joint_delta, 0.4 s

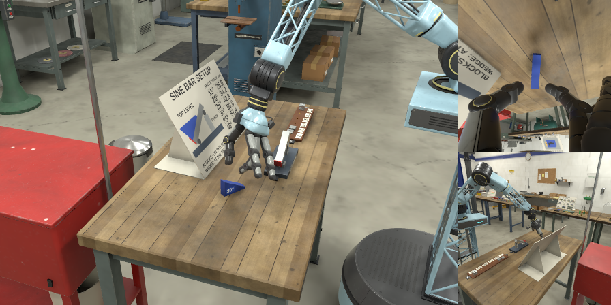R joints -9 53 46 102 -63 24 -64, 603 560 96, 15 40 -90, -90 43 3, 42, tips 0 -34 176, 30 125 157, 0 31 178, -30 125 157. Torso joints 578. Camera 106 1590 782, 39 -78 -49, -89 -46 1

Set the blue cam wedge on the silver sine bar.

R480517492474497500521499t500500500i500500500m500501500r500501500
